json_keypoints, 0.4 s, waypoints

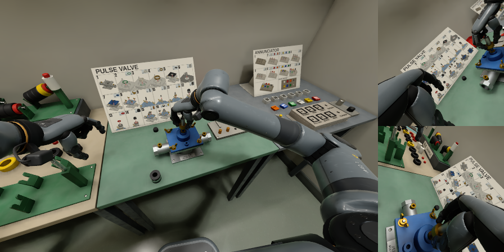R 514 -40 159, 4 -1 -100, 64 77 2, 24, tips 17 28 123, 25 68 124, 6 69 124, -14 43 56. L 418 241 219, 19 -5 -98, -95 24 -20, 46, tips 17 -4 124, 27 -89 125, 6 -44 75, -13 -40 66. Base. Head -8 45. Camera 131 -11 535, 70 -10 -71, -14 -99 0
{"right": {"points": [509.0, -38.3, 279.3, 500.2, -57.1, 159.0, 528.4, -23.1, 159.8], "thumb": [16.9, 27.6, 123.0], "index": [25.4, 67.8, 123.9], "middle": [5.6, 68.7, 124.3], "ring": [-13.5, 42.6, 56.0]}, "left": {"points": [395.5, 247.8, 336.9, 386.5, 249.3, 212.7, 449.5, 233.6, 225.7], "thumb": [17.0, -3.6, 123.7], "index": [27.4, -88.8, 125.2], "middle": [5.6, -43.9, 74.8], "ring": [-13.1, -40.4, 66.3]}, "base": [0.0, 0.0, 0.000], "head": [-0.139, 0.785]}

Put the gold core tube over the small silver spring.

{"right": {"points": [508.3, -38.0, 271.2, 504.0, -51.2, 151.1, 523.0, -28.3, 151.6], "thumb": [17.7, 39.5, 119.6], "index": [25.0, 62.6, 122.7], "middle": [5.6, 62.3, 122.1], "ring": [-13.4, 42.7, 55.9]}, "left": {"points": [395.5, 248.0, 336.9, 386.5, 249.5, 212.7, 449.6, 233.8, 225.7], "thumb": [17.3, -3.4, 123.7], "index": [27.7, -88.9, 125.2], "middle": [5.6, -43.9, 74.9], "ring": [-13.3, -40.3, 65.8]}, "head": [-0.140, 0.785]}
